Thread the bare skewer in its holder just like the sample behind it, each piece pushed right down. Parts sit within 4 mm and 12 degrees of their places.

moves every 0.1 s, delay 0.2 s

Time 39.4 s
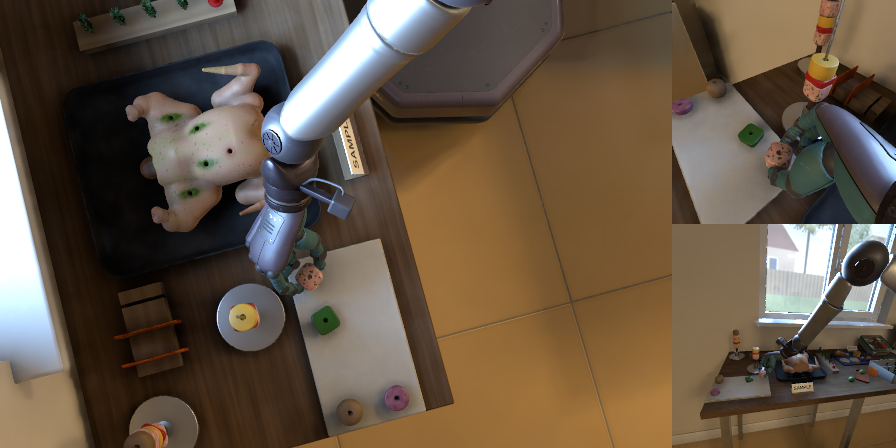C584 R492821265539585464433500426015t515525624i515567625m506543569r490540561l479540556e532709335

R490436503500515500500m500500497r500501497l500501498e514454527
R488434503500518500500
R487436503500518500500m500500497r500501498l500501498
R487448502500516500500
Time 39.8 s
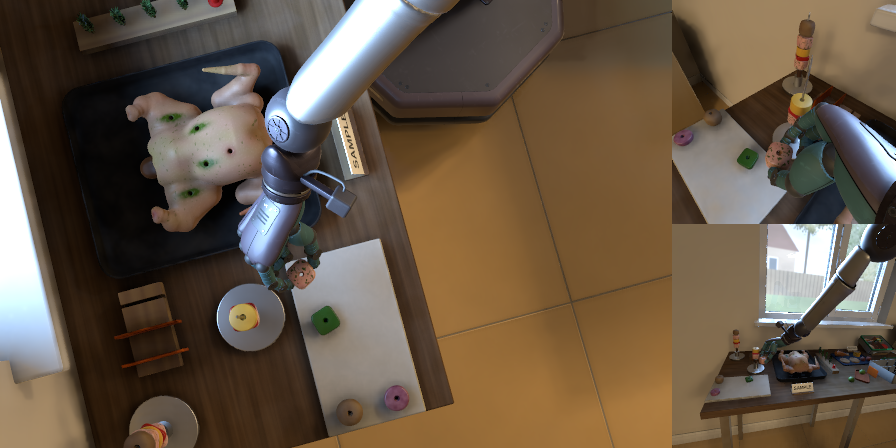C584 R489802265534585460424500436015t515525624i515567625m506543566r490541558l478541554e535695343

R488462500500512500500
R489474499500509500500m500501499r500501499l500501499
R489478499500508500500
R489478499499508500500e460489527
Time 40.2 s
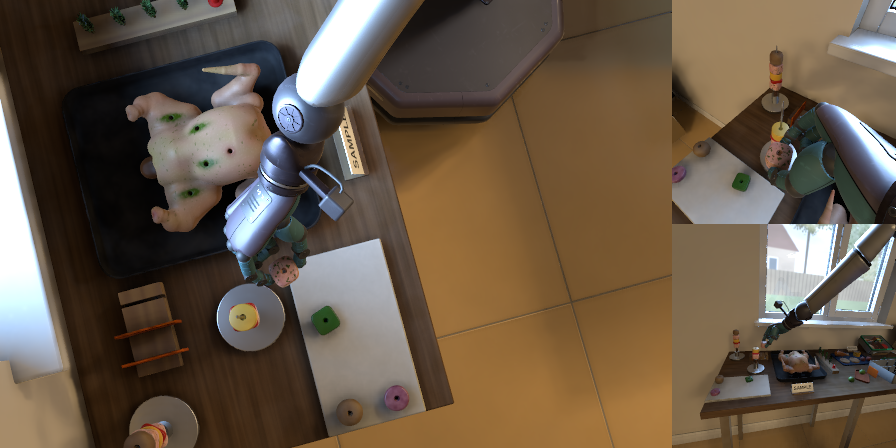C584 R485785265526585455413500450015t515525624i515567625m506543563r490541557l478541552e535682353

R485476497499510500500e449492532
R476473493499513500500
R471474491500515500500
R474482491501513500500
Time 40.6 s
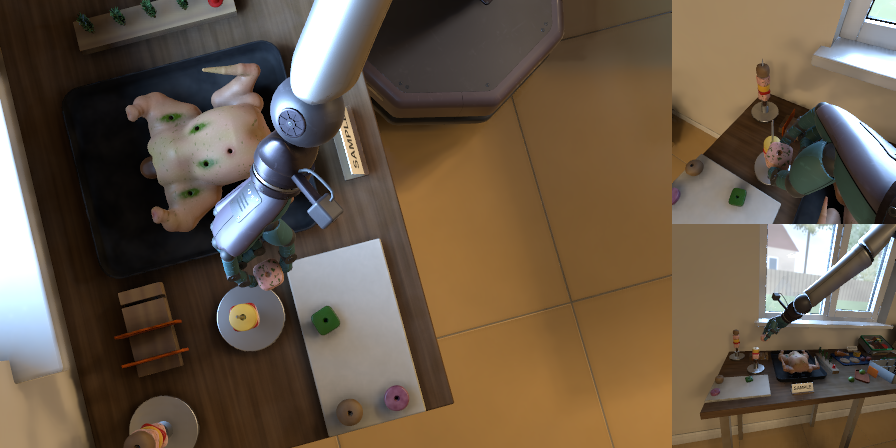C584 R480778264521585451409499460016t515525624i515567625m506544563r490542556l478542551e524678362

R481490493500509500500
R489496497500505500500
hold
hold
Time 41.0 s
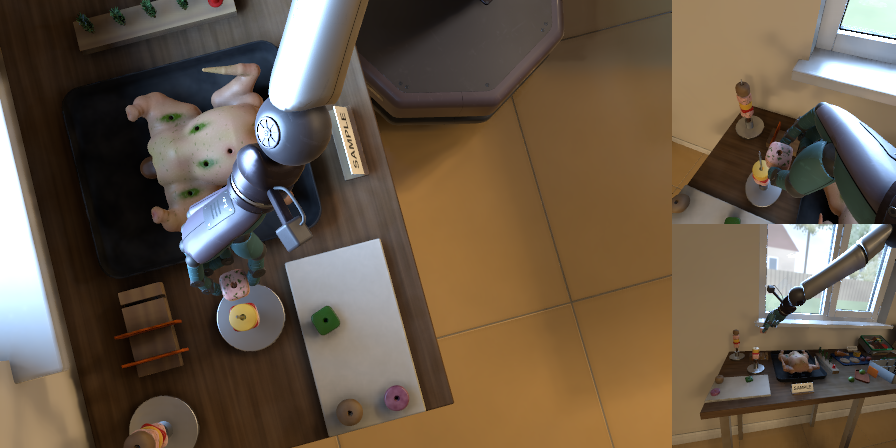C584 R471772260514585449404500473016t515525624i515567625m506544563r490542556l478542551e515679366

hold
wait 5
R502501493500501500500
R503502485
R504504478
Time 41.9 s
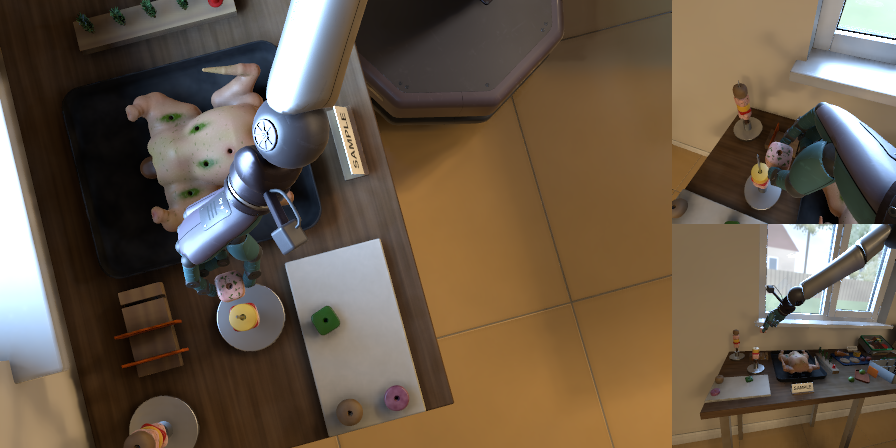C584 R471772260513585449403500474016t515525624i515567625m506544563r490542556l478542551e515680365

R504505478499501500500
R502507485
R501509492
R501511498500501500500
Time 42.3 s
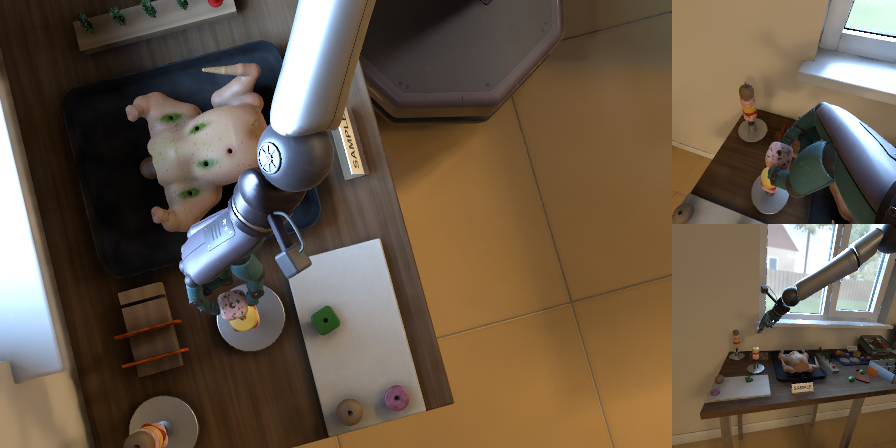C584 R472774254513585449403500475016t515525624i515567625m506544563r490542556l478542551e514684361

R500513500
R500517501
R500522501
R500530502e504514485
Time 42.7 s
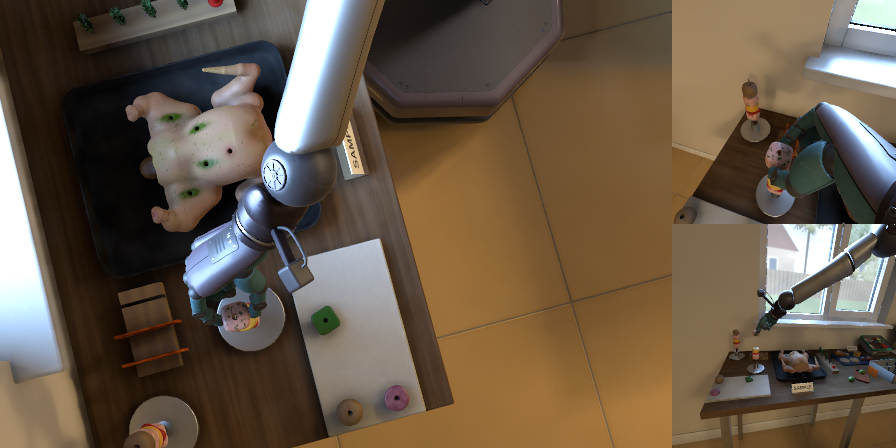C584 R472778251512585449403500476016t515525624i515567625m506544563r490542556l478542551e515686358

R500535502
R500532502
R500526502
R500518502
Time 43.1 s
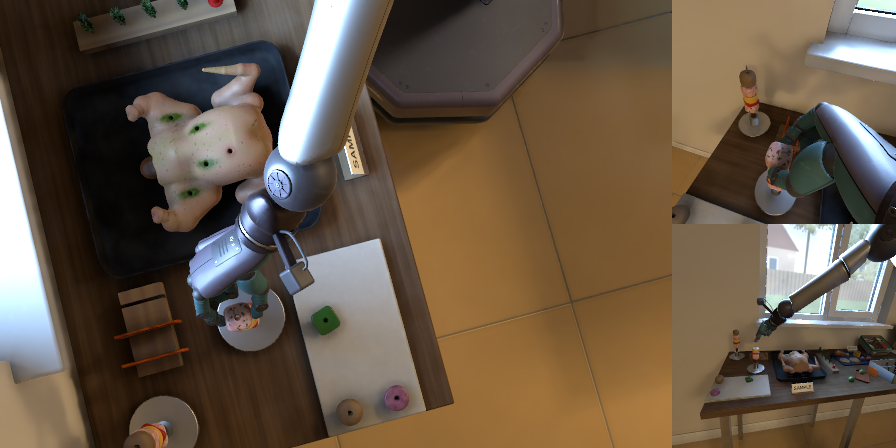C584 R472787251512585449403500476016t515525624i515567625m506544563r490542556l478542551e516690353

R500513502
hold
hold
hold
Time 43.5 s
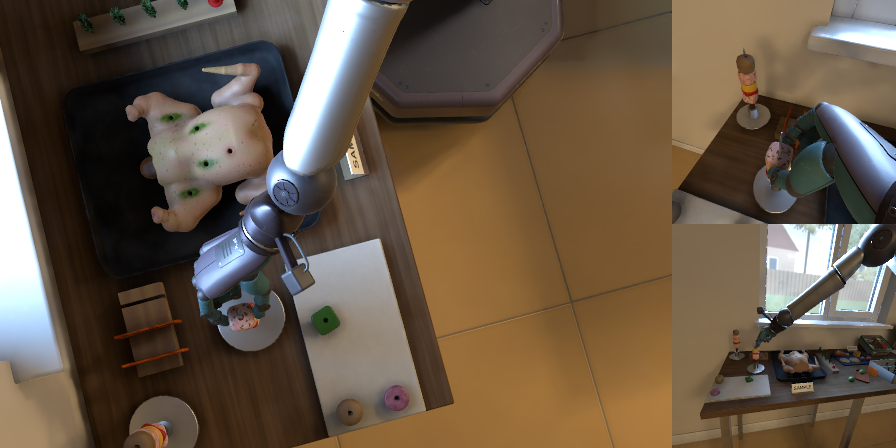C584 R472795251512585449403500476016t515525624i515567625m506544563r490542556l478542551e519694348

hold
Rt501509498i501492498
R500499502t500503500i500497500
Rt500499500i500501500
Rt500497500i500503500
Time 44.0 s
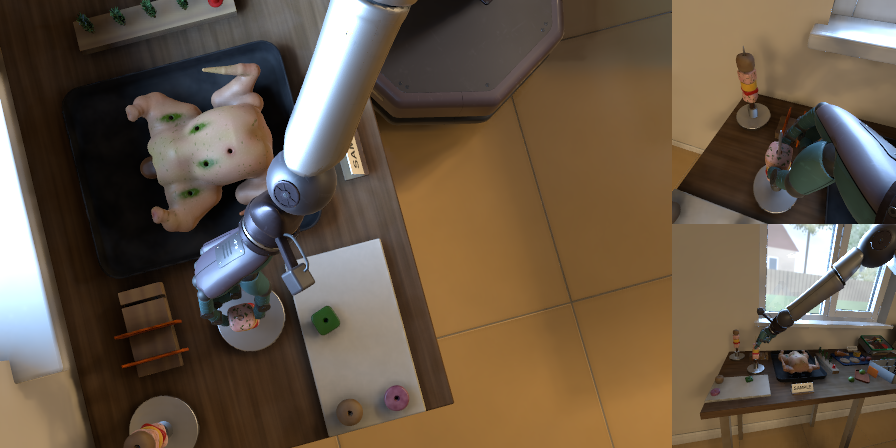C584 R472795251512585449403500476016t516525624i515567625m506544563r490542556l478542551e520695348

Rt500495500i500505500
Rt499492500i500509500m500499505r500499502l501498503
Ri500507500m500500506r500498506l500499503
Rt500496500m500500506r500500505l501498505
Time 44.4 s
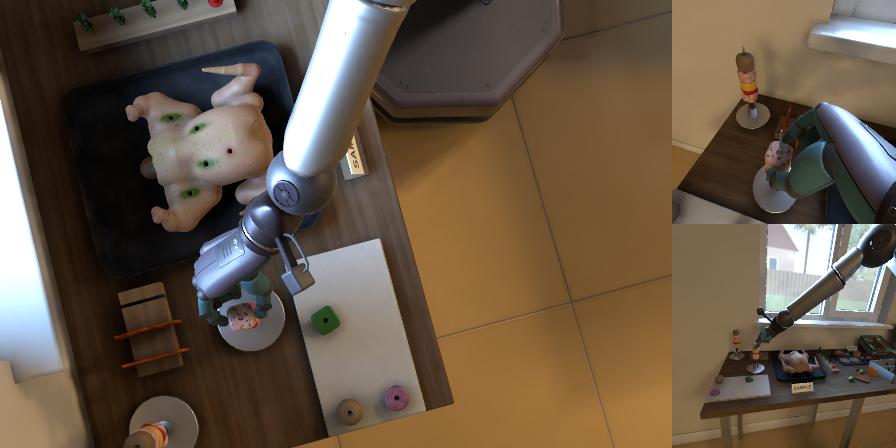C584 R472795251512585449403500476021t516522624i515571625m506544563r490542556l478542551e519695348

Rt500499500m500500506r500499503l500500503
R500498502t500499500i500501500m500500505r500500502l500500503
R499490506m500500504r500500502l500500502
R498481510r500500502
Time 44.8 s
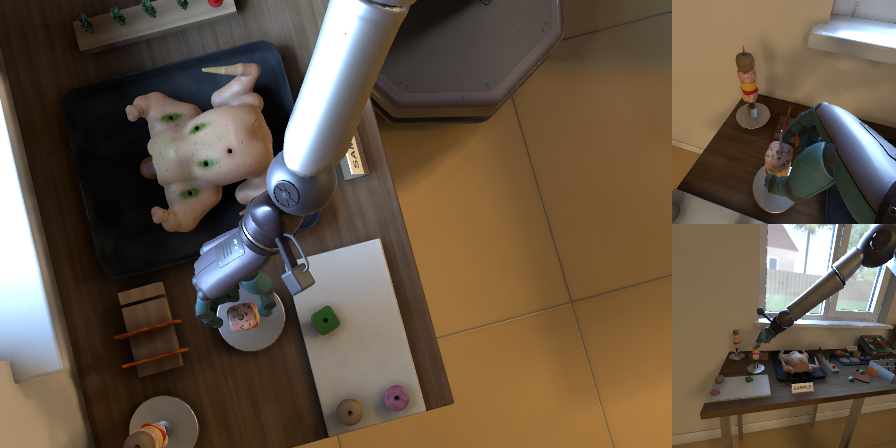C584 R472795251512585449403500476030t515516624i515577625m506544570r490541562l478540556e519695348

R497469515r500500502
R496461519r500500502l500500501
R495456521r500500502
R495455522l501499501
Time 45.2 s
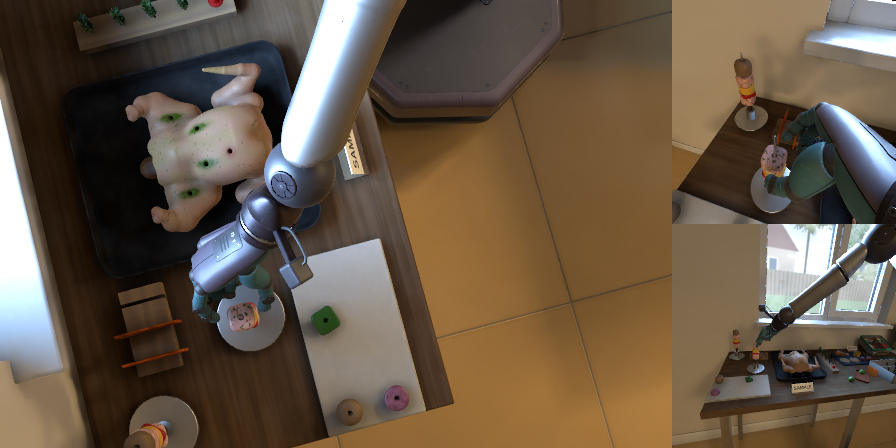C584 R471790254512585449403500476031t515515625i515578625m506544574r490541564l478540558e519691351

R495454522l501499501
R496454522e488476538
R497453520
R501455515
